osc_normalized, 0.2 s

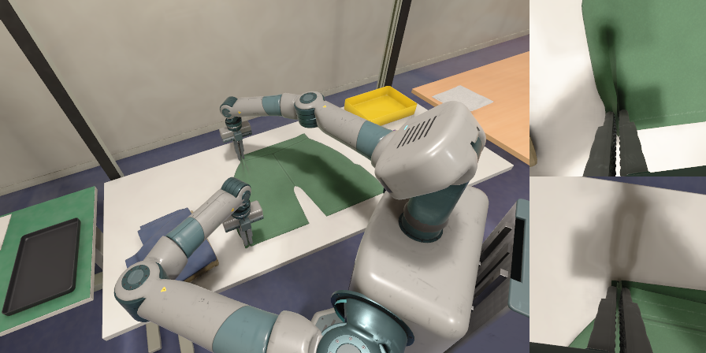R 798 -372 16, 0 0 -100, -59 -81 0, 6. L 510 -22 14, 0 0 -100, -58 -81 0, 6. Base. Camera 88 365 886, 44 -55 -71, -84 -54 -9

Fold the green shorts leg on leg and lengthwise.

[-0.005, -0.004, 0.027, 0.018, -0.012, 0.002, 0.93, -0.004, -0.004, 0.047, 0.000, 0.000, 0.000, 0.92, 0.000, 0.000, 0.000]
